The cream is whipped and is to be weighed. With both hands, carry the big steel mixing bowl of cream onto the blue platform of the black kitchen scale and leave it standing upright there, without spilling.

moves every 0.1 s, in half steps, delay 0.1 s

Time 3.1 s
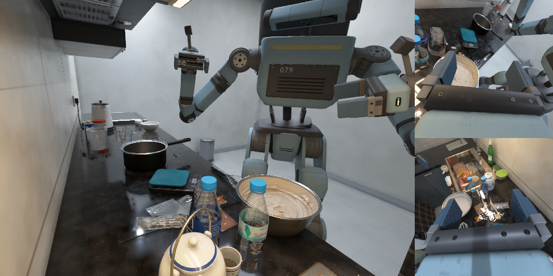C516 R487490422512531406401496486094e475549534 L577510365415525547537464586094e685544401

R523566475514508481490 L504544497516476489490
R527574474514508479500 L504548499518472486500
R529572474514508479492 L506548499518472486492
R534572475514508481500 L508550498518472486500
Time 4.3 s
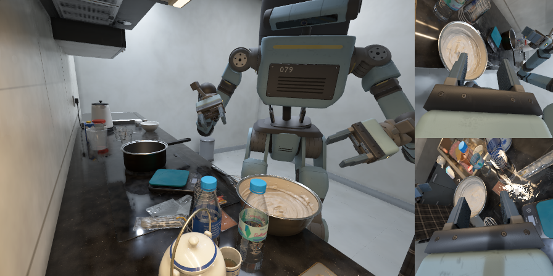C516 R509539405515554417410543511057e505568527 L584544364410543504470432567057e704555419

R545572479514508479500 L521558502516472487500
R544572477514508481500 L519556502516472487500
R542570475514508481497 L517554503518472486497
R536564476514508481497 L513550502518474486500
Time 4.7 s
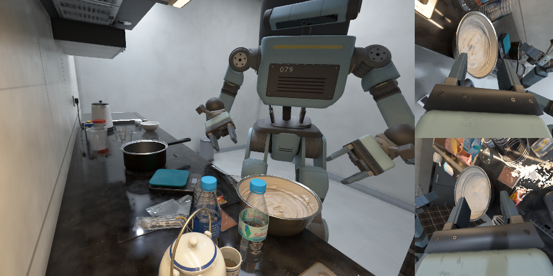C516 R519555400519560422419555522057e517572524 L589557365415553491450428549057e707558426

R530556478514508481500 L506546501516476487500
R523542481511506485500 L502536500512480489500
R514528487506504491500 L500524498509486492500
R507514494503502495500
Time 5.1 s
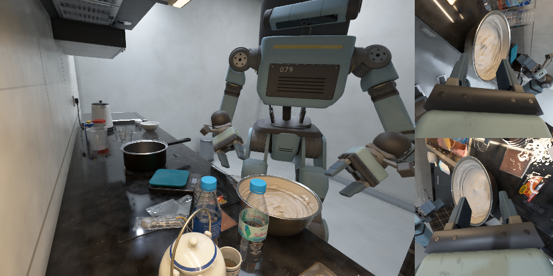C516 R525566395523564427428562531054e524574521 L590566365423561483437429531054e705561429

L498502500
R500500500 L500500502500500500500
hold
R500504498 L498504498
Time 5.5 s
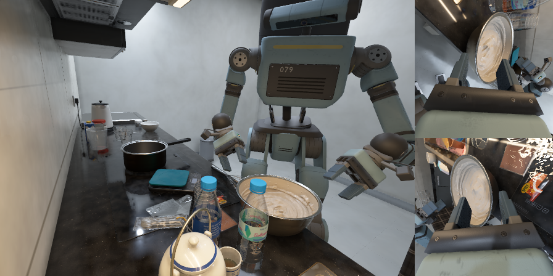C516 R526567394524564427429563532054e525574521 L590567365424562483436429529054e705561429

R505522485 L483522495
R510542469 L466542493
R513550463 L460550492
R511550465500500500485 L463548491500500500485
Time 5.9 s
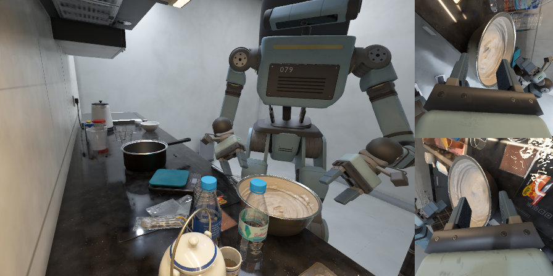C516 R527573390524564427429563532054e527574518 L585573364423562483436429529054e699562429

R509538474 L472538493
R507524482 L481526496
R504512491 L491512498
R502504498
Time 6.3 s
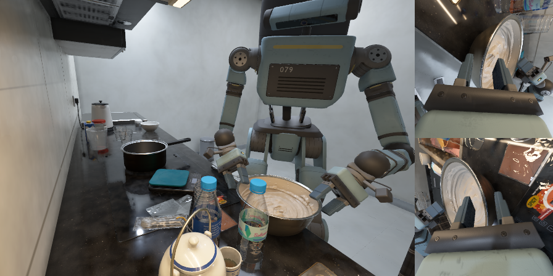C516 R529581385524564427429563532039e528575515 L579581362423562483436429530039e695563429

hold
R498500500500500500461 L500498500500498500461
L500500500
R500500500
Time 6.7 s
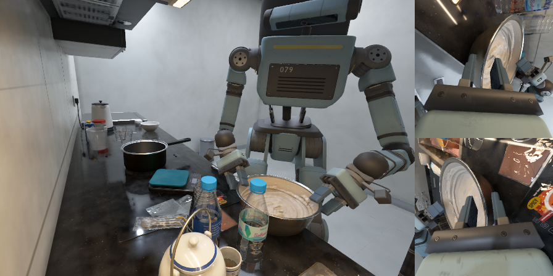C516 R529581384524564427429563532012e528575515 L579581362424562482436429529012e695563430

hold
R504500499 L498500500
R504492499 L498490500
R504480499 L498480500
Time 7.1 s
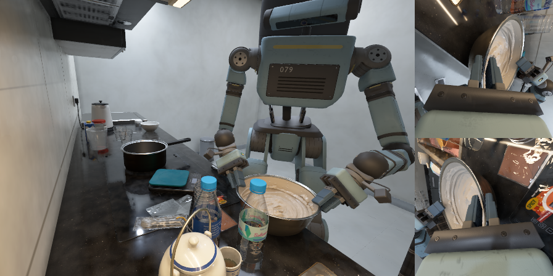C516 R529581385523565427428562531011e527575515 L579580362424562482436430531011e695563429

R504460499 L498460500
R504448499 L496448501
R502450500 L496448501
R502458500 L496458501
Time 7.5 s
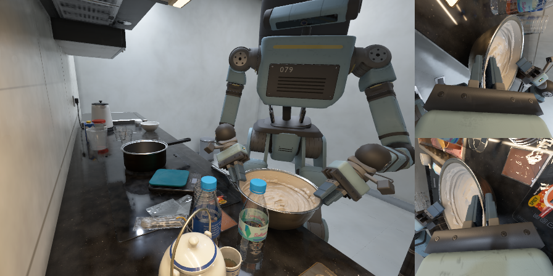C516 R529573385523566428428561533010e527575512 L580572362425563482435430530011e695562427

R504474499 L496476501
hold
hold
R504496499
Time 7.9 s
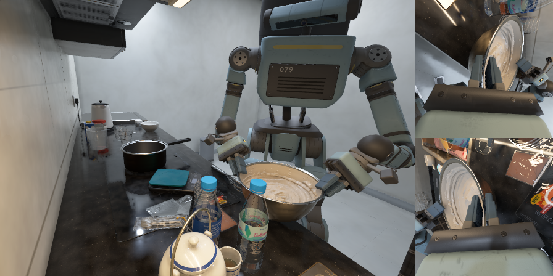C516 R529569384523565428428561533010e526574511 L579569362424563482435430530011e695561426

R502494502 L495494503
R491488508e503502505 L486488509
R479482517e496500511 L471480518501502504500
R466474525497502496500e481498518 L458474525
R455470532e472494524 L447470531
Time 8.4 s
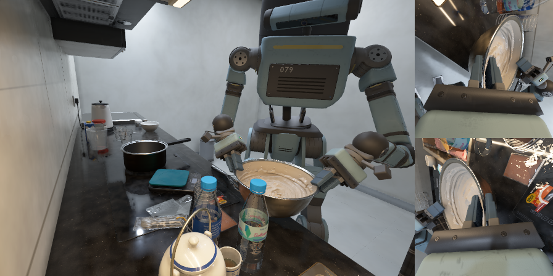C516 R524566388522565428428561533010e524574513 L574565365424563482435430531011e691562426

R443468540 L435468540
R434466546 L426466548
R426468550 L421468553
R424474550 L417472556
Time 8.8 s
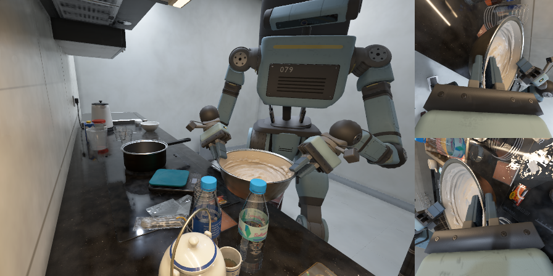C516 R509560398522565428429561534010e514572521 L560559375424563482435430531010e679563426

R423478550495498497500 L418478558501498504500
R420482549495496497500e460482545 L416482560501496504500
R420486547498494498500e461480539 L416486560501496504500
R419490545498494498500e461478537 L416492558501494504500
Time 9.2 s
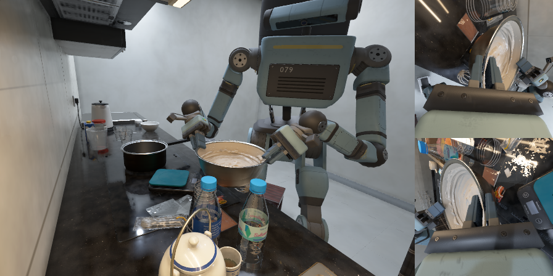C516 R491556409524565428427561531010e504567530 L542556387425563480434431529010e663564431

R419496541497492496500e462476534 L416496558501492504500
R418498537497490496500e463476528 L416498558501492506500e438492519
R419502535497490496500e463478520 L415498556501492506500e468458435
R422506528497490496500e466480513 L417502552501492504500e483412357
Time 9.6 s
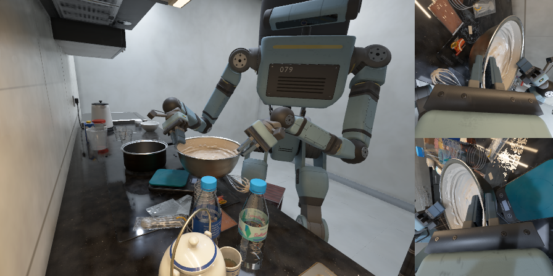C516 R472556418528564429426561526010e495562537 L524556399426562475433430526010e652560429

R424508519497488496500e466482505 L421508545503490504500e468376341
R428512517499488496500e467482497 L423514542503490504500e442364373
R426514517499488496500e465482491 L423516542503490504500e417368415
R423516514497486496500e462480483 L421516541501488504500e402388461
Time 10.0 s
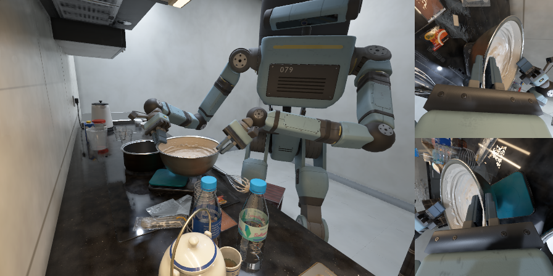C516 R454559422534564431424561520010e487557537 L508559408428562469431430520010e639533402

R428522507497486496500e463482479 L425520534501488504500e404416497
R439526502499488496500e470484475 L434524526501490504500e418444517
R459528500500492498500e481492479 L454526515503492504500e441468520
R484532499500494498500e498502488 L477530509e466482513
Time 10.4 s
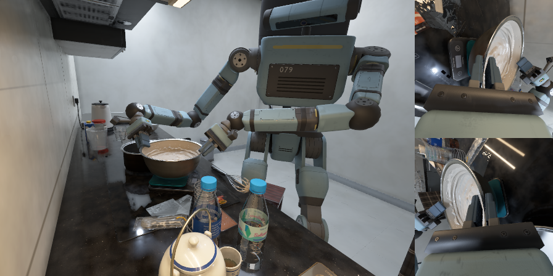C516 R440565423539564434422561514010e481554533 L495565414431562463430430514009e622519404

R500530500 L491528504e483490508
R504520499 L496518501e491494504
R506510501 L498508500e496498501
L498504498
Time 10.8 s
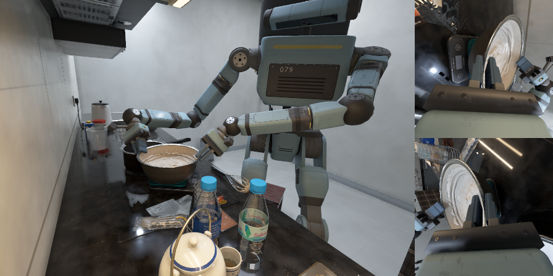C516 R439570424540564434422561513010e481554532 L494570415430561463430430514009e619517404

R506504499
hold
hold
R506504499501500496536 L498504498500498502537
hold
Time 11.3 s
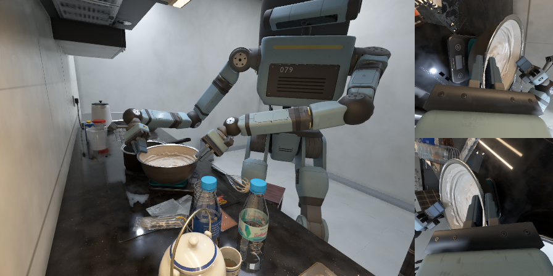C516 R439570424540564434422561513010e481554532 L494570415430561463431429514009e619517404

hold
R502500498
R500500500500500498500
hold
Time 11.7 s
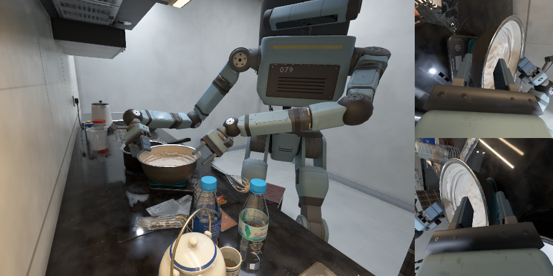C516 R439570423541564435423562513046e482555532 L494570415430561463431429514046e619517405

R497488507 L509488502
R489470517 L520470510
R486450531500500500514 L534450518500500500513
R484430544 L548434523e533472461
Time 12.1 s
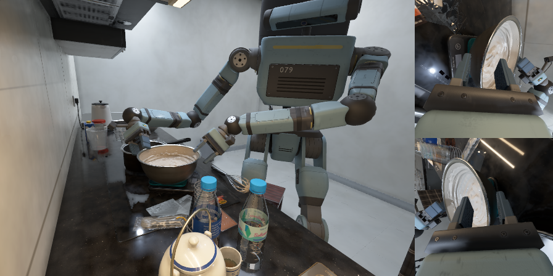C516 R438566426541564435423563513046e480553535 L497566416430561463431429514046e623516401

R488422549500500500540 L555424528500500500540e534466458
R494422550500500500534 L557424527500500500536e533468463
R501432547 L551432522e530472467
R508444537 L542442518
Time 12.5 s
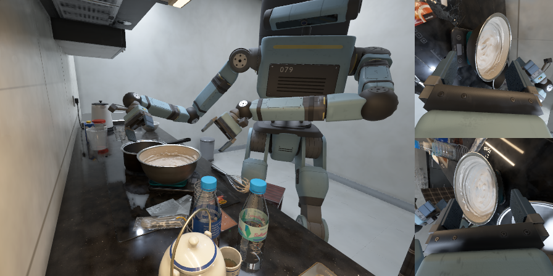C516 R436549437540564434423562513094e478548543 L509549422430561463431429514094e630509392

R507462525 L527462513
L511484506
R500498500
hold
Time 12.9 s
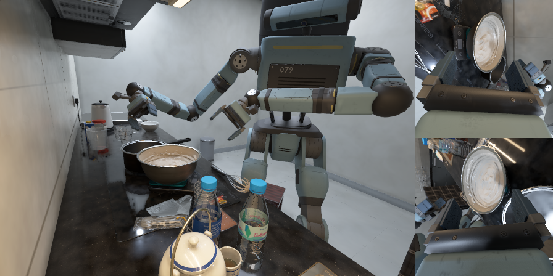C516 R437543441541564434423562513094e478547545 L514543424430561463431429514094e632507391

hold
hold
hold
hold
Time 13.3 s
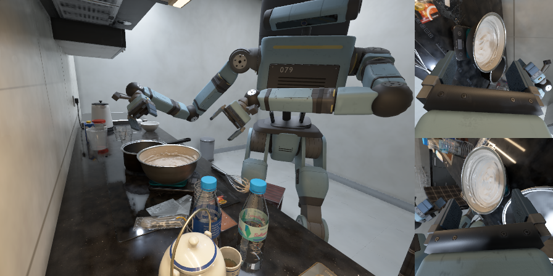C516 R437543441541564434423563513094e478547545 L514543424430561463431429514094e632507391

hold
hold
hold
hold
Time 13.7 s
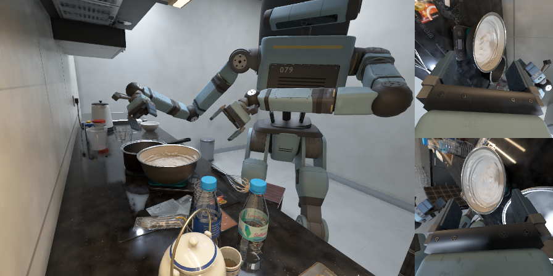C516 R437543441541564434423563513094e478547545 L514543424430561463431429514094e632507391

hold
hold
hold
hold
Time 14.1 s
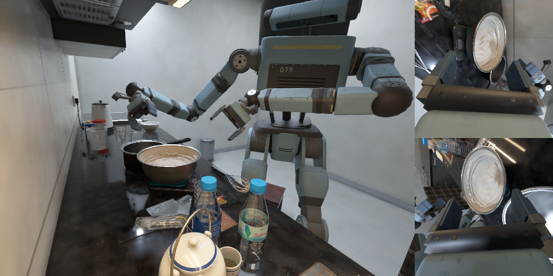C516 R437543441541564434423563513094e478547545 L514543424430561463431429514094e632507391

done
